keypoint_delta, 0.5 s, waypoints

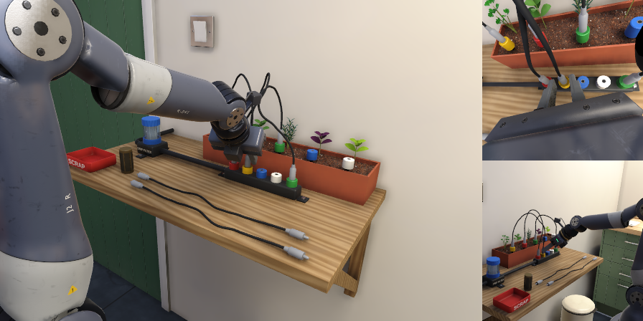R 23 290 753, 24 70 67, 95 0 -33, 27. Base. Camera 1210, 1 37 93, 100 -4 0

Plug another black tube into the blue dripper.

R504467460491535459494523474
